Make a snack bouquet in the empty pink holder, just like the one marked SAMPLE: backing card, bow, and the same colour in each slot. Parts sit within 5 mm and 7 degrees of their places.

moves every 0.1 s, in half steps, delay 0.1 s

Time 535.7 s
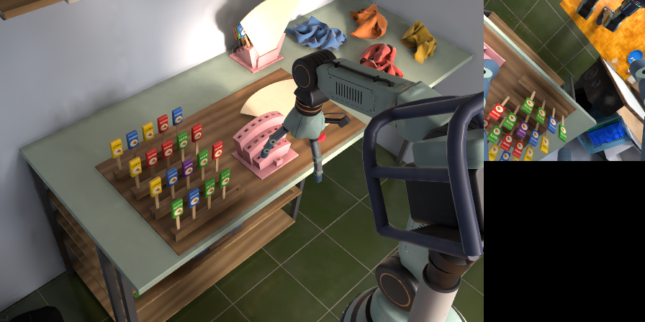C547 R542718459500600499451500413142t500418647i571541647m429541647e593639390

hold
B503498498
B510494493
B520488487
B530481480
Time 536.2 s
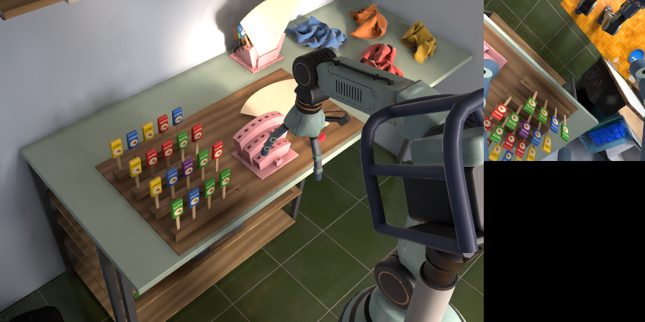C547 R541718463500600500449500414142t500418647i571541647m429541647e591639394

B539475474
B546471469
B550468466
B553465464
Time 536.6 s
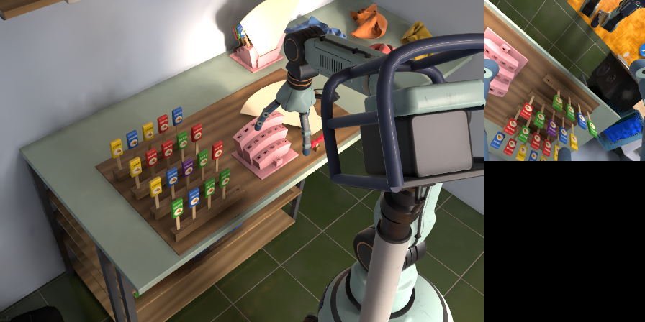C547 R538718488500600499441500419142t500418647i571541647m429541647e581639415

B555464462
B555464462
B553465464
B548468467
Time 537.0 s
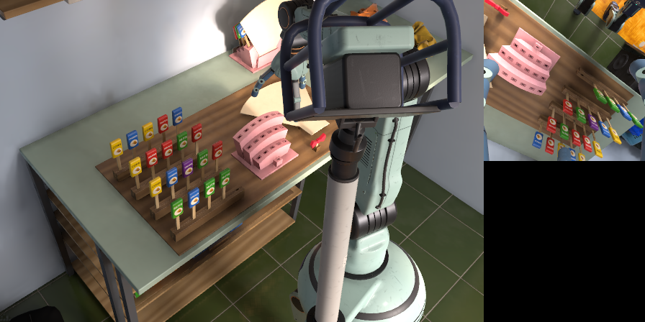C547 R536718520500600499433500426142t500418647i571541647m429541647e571639442

B543472471
B536477476
B528483481
B518489487
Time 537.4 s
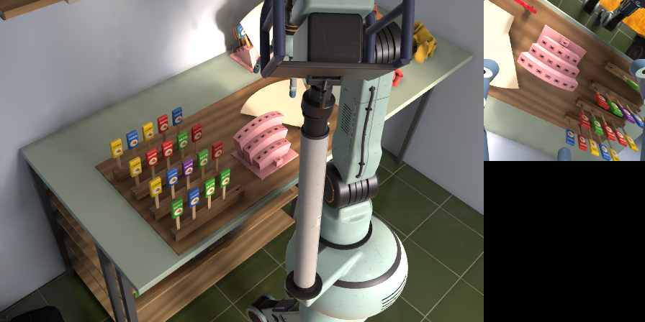C547 R538718542500600499427499431142t500418647i571541647m429541647e567639461

B508495494
hold
hold
hold
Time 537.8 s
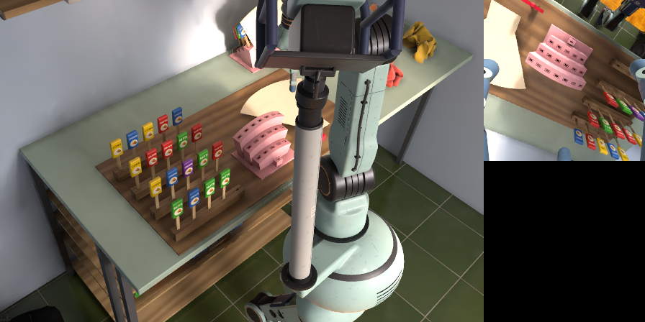C547 R539718544500600499427500432142t500418647i571541647m429541647e566639463

hold
hold
hold
hold
R497500523504494494500t500509500i492495500m508495500
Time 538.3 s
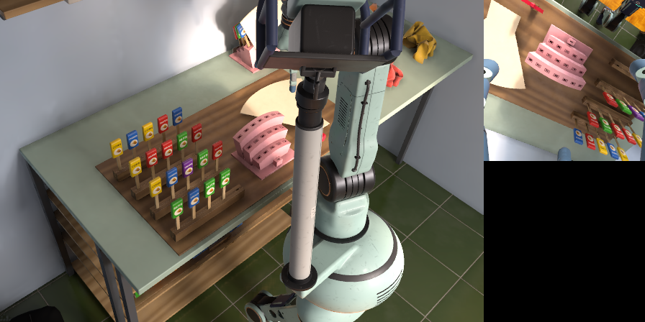C547 R539718544500600499427500432142t500418647i571541647m429541647e566639463

R496500550508486488500t500512500i490494500m510494500
R493504573510480483500t500511500i490495500m509495500
R492508585513476479500t500508499i491495499m509495499
R491512592516474477500t500506500i491495500m509495500
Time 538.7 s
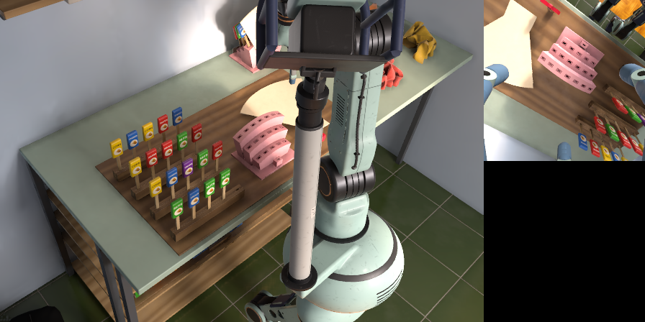C547 R538719556510599505435510425123t500431647i560535647m440535647e562641474

R493514593516474477500t500505500i491494500m509495500
R491516594516474477500t500506500i490494500m510494500
R491518594516474477500t500507500i490494500m510494500
R493516593518474477500t500508500i490495500m510494500
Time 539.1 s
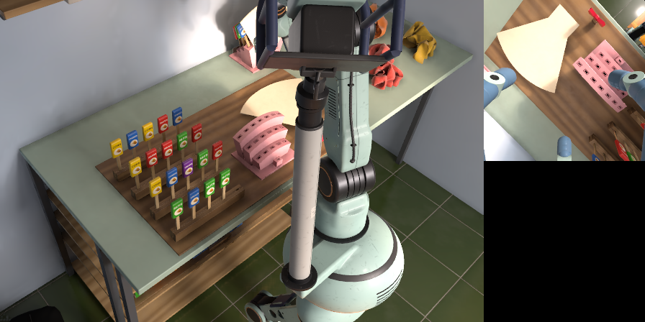C547 R536722576524595519454528416100t500438647i548528647m451528647e556645488

R493514593517472475500t500508500i490494500m510494500
R492510591515472476500t500508500i496498500m504498500
R493508593516474477500t500508500i496497500m504498500
R492502595518474477500t500508500i497498500m503498500
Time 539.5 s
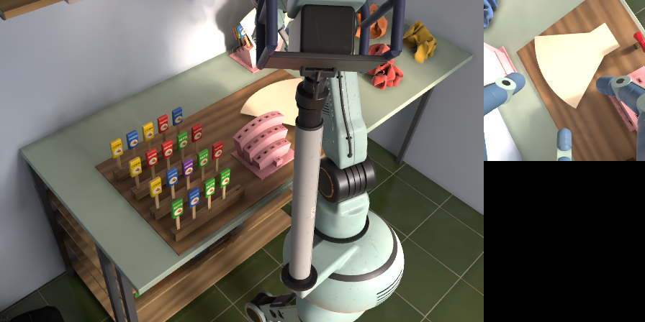C547 R535724596534587534478543413079t500448647i539523647m461523647e550652499

R493498593518474477500t500501500
R492494591516472477500t500505499i490495498m510494498
R493488593516472477500t500502499i497499499m503499499
R494484595518472477500t500509499i491495498m509495498
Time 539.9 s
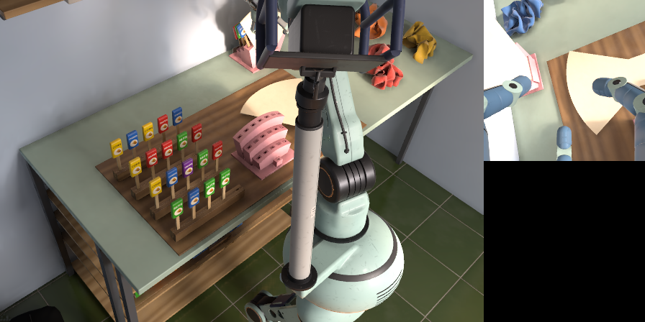C547 R534723617540577551503554416065t500454646i533519646m467519646e546659509

R495480592518474477500t500503501i504502501m496503501
R495474592516474477500
R496470594515472476500m494503501
R496468594517472475500
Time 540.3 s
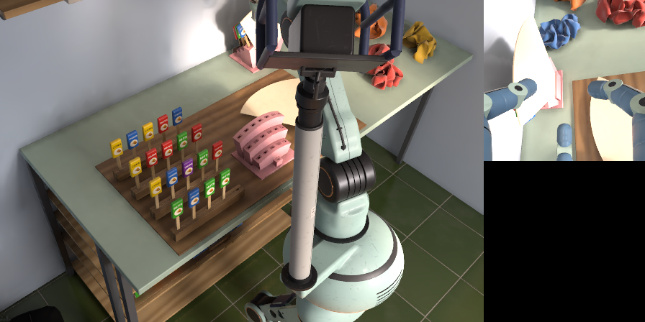C547 R532718637540563566528560425065t500458647i534520647m465520647e543668519

R495468592518472477500
R495466586517474479500
R498468578513478481500
R498474560511482484500
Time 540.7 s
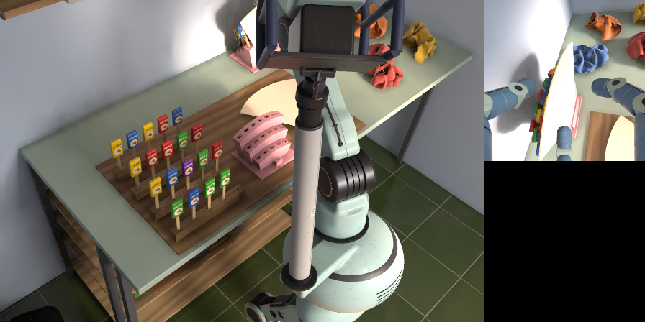C547 R531711657535550579551561439067t500458647i536521647m464521647e543678528

R500482544510486489500
R499488522
R499496507
hold
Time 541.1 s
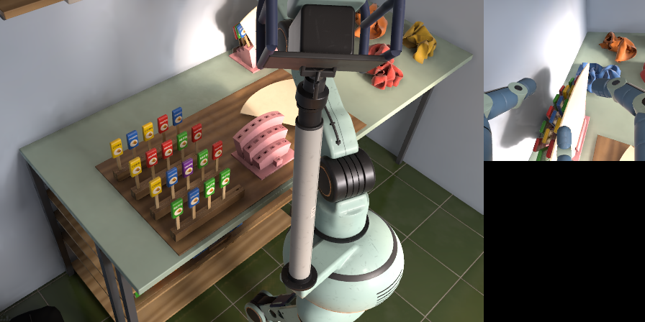C547 R530708664532544584560560446067t500458647i536521647m464521647e543681531

hold
R506508489502508504500t500512500i490495500m510494500
R511520475502516510500t500505499i495497499m505497499
R513528466505522515500t500504500i497498500m503498500
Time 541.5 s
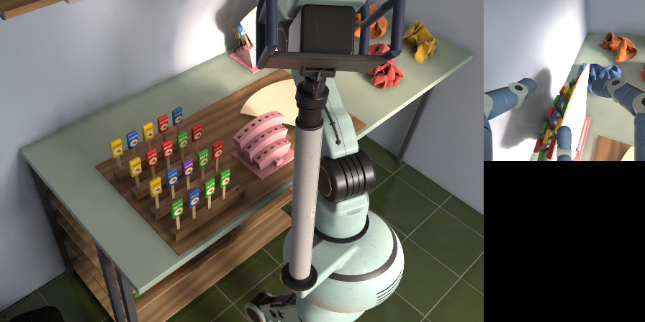C547 R531710663534543583556561445057t500464647i532519647m468518647e543680529

R517532460504528518500t500505500i496497500m504498500
R519534454504532518500t500505500i496498500
R519536454504532518500i496498500m504498500
R518538452503532521500t500505499i495497499m505497499
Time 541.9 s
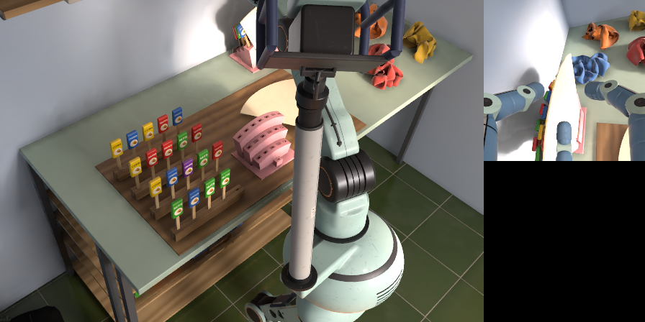C547 R535715655543545578539569439048t500468647i528516647m471516647e542677527

R521536453503532521500t500510497i488493496m511494496
R521538453504532518500t500500501i500500501m501500500
R521538453504532518500t500497501i503502501
R518536452503532521500m495503502
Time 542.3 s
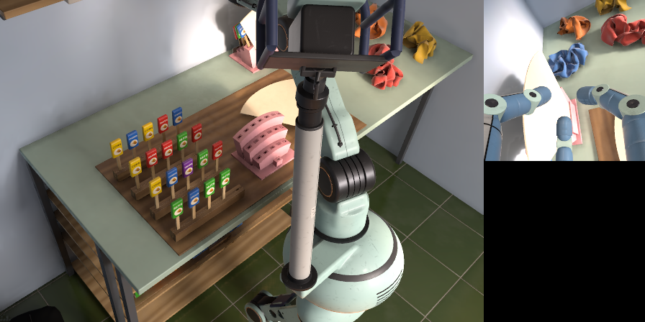C547 R540725643555550567510575435035t500474646i522512646m478513645e541674524

R518536452503532521500t500498500
R521536453502532519500
R523536453504532518500
R522536451505532520500
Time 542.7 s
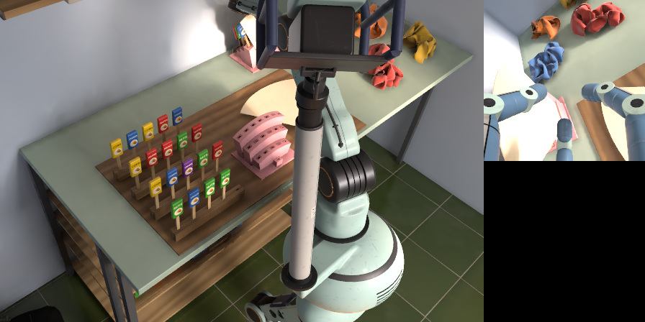C547 R544733632561557555484577438043t500470647i526515647m474515646e541672522

R521536449503532521500
R524536450502532519500
R524538450504532518500
R524536450505532520500
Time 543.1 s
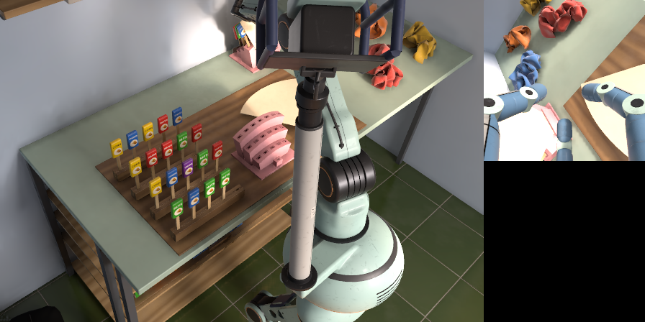C547 R550741621564565542459574448044t500470647i526515647m474515646e543669520

R523536448503532521500
R525538447503532521500
R525538447503530521500
R524538446505530520500
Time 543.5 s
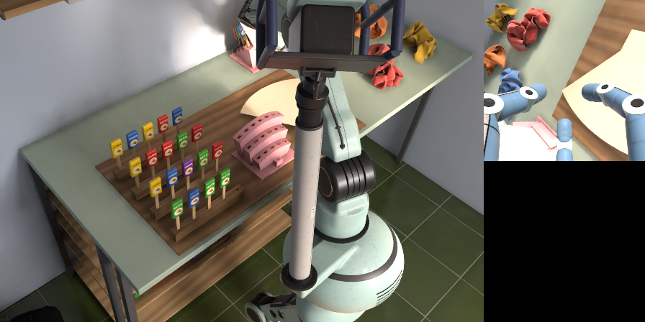C547 R554748611562572531440569460044t500470647i526515647m474515646e545666518

R526536445505532520500
R526536445503532521500
R526536445502532519500
R527538444502532519500
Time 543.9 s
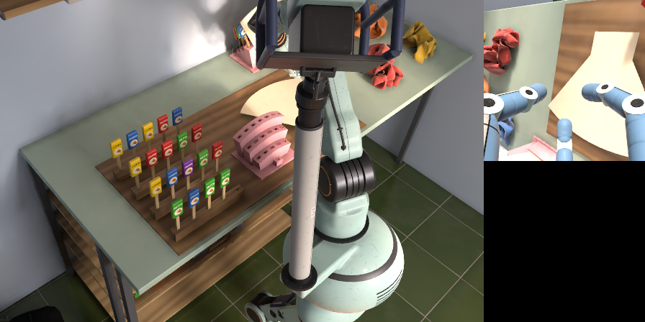C547 R560757597556581518421559481044t500470647i526515647m474515646e550661514

R526538445503530521500
R526536445505530520500
R526536445505532520500
R526536447503532521500
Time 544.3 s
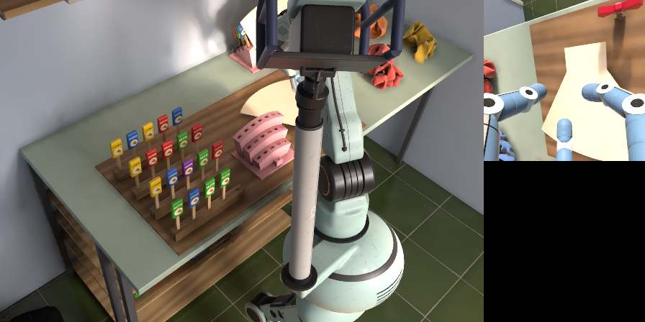C547 R566765585547588509412547503044t500470647i526515647m474515646e554658511

R525538447503532521500
R525538447505532520500
R524536450505530520500
R523534453505530520500
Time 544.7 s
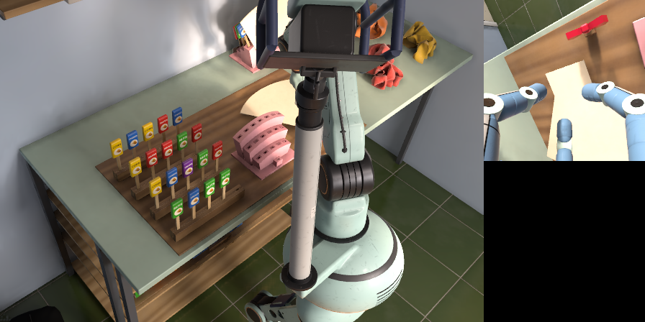C547 R570773574536593503409535523044t500470647i526515647m474515646e557655509

R522534455503530521500
R521536460503532521500
R519534463504532518500
R516532467504530518500
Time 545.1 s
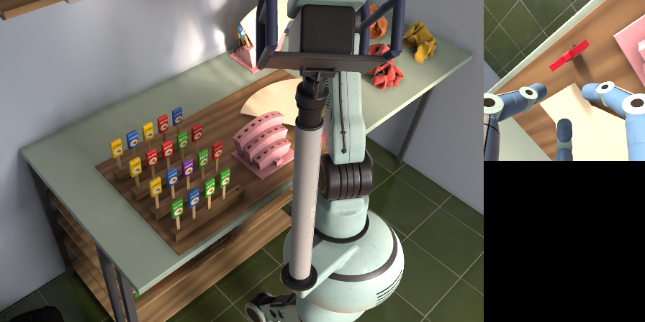C547 R575782564520598499414519547044t500470647i526515647m474515646e563654508

R514532472505530520500
R513530479505530520500
R511528484504526518500
R505520491502520514500
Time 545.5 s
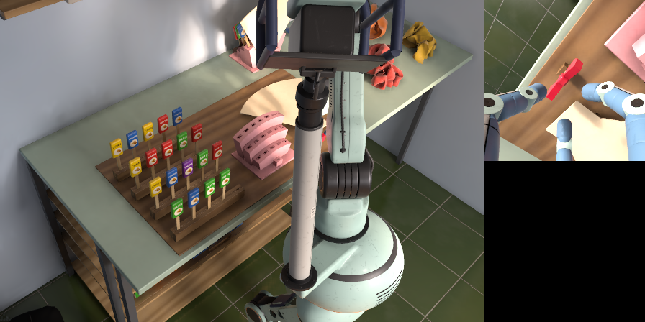C547 R577788558506600499425505566044t500470647i526515647m474515646e567654509

R502514495502516510500
R502508499
R500502500501502502500
hold
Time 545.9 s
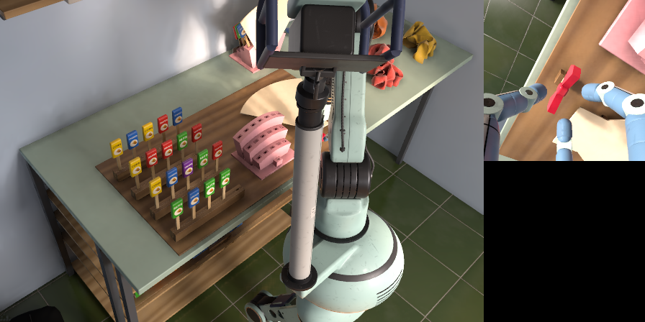C547 R578791557500600500431500573044t500470647i526515647m474515646e569655511

R500500500
R500502500t500506500i495497500m505497500
R501508502t500512500i490494500m510494500
R499518503500502500500t500512500i490494500m510494500
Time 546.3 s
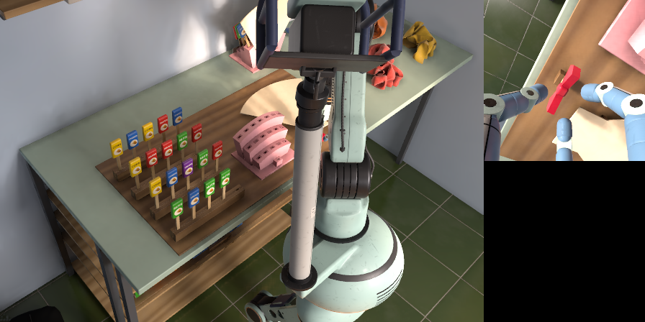C547 R578792557500600500431500573034t500476647i522513647m478513647e569655511

R499526503t500502499i498499499m502499499
R498528501t500506497i492495496m508495496
R500522500t500503499i497498499m503498499
R500514500t500509498i490494497m509495497
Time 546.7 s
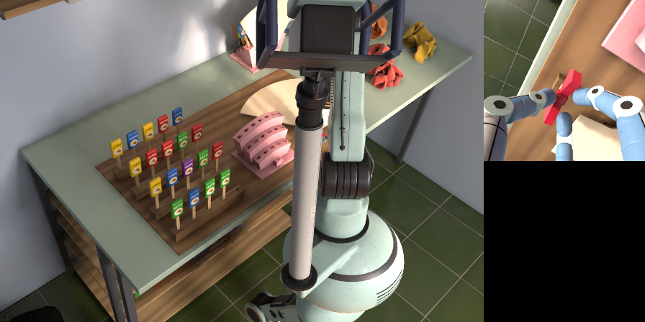C547 R578797558500600500432500573017t500483645i514508645m486508644e569658515

R500508500t500512495i486492493m513492493
Rt500514493i485491491m515491491
Rt500514493i486490491m513491492
Ri487490492m512491493
hold
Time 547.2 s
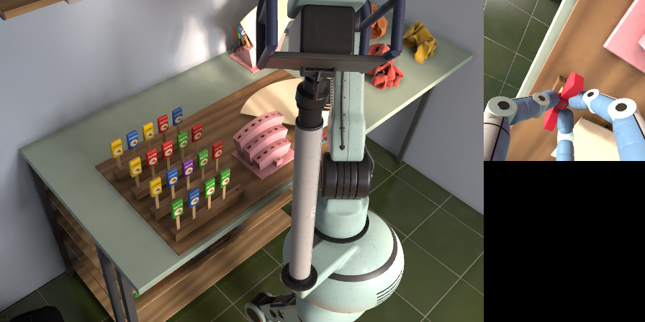C547 R578798557500600500432500573012t500485645i511508644m490508644e569659516

hold
R500484500
R495468498
R478462486501500502500
R459466472501498508500
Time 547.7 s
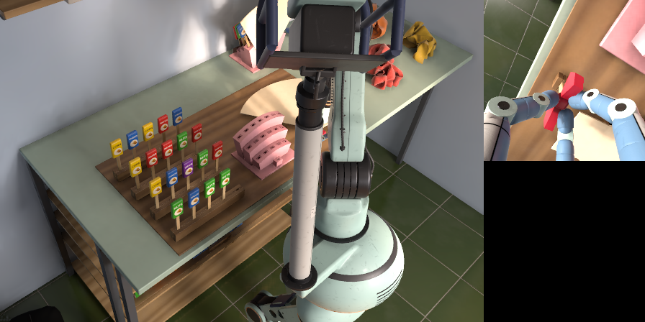C547 R576793556500600500432499573012t500485645i511508645m490508644e568655511

R441480456502498519500
R431494448504496529500i487489491m511490493
R425498446507496536500
R426494448507496536500
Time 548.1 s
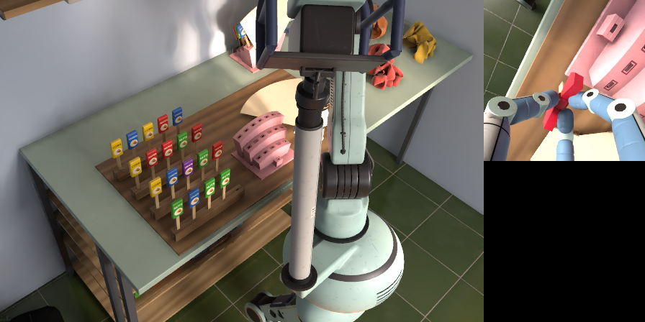C547 R563790547485599503431487572012t500484645i511508645m490507644e566652505

R429492453506496532500
R433494458503498527500
R446500467503498516500
R465504476501498508500i489489492m510490493
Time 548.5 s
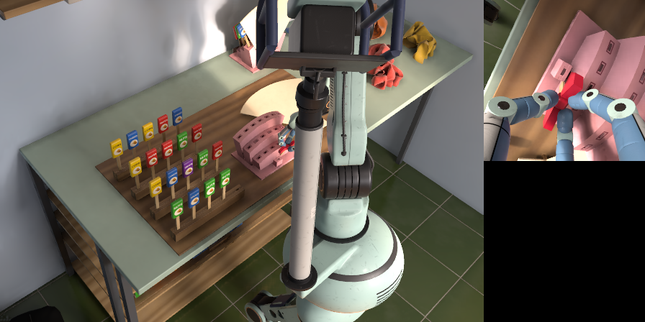C547 R547789537464593506435470570012t500484645i511507645m490507644e564649500

R484506488
hold
hold
R502500499
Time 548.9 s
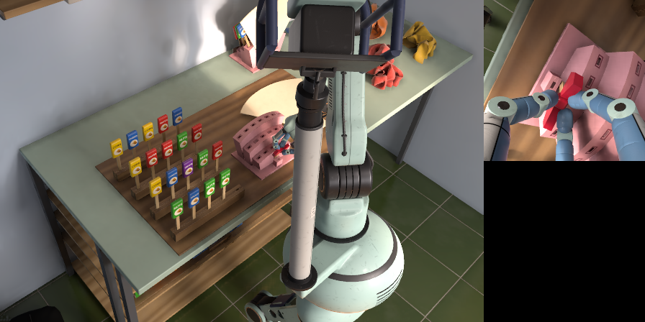C547 R545789535463593506435469569012t500484646i511507645m489507644e563650501

hold
hold
R504502500498500501500
R511502500496498502500
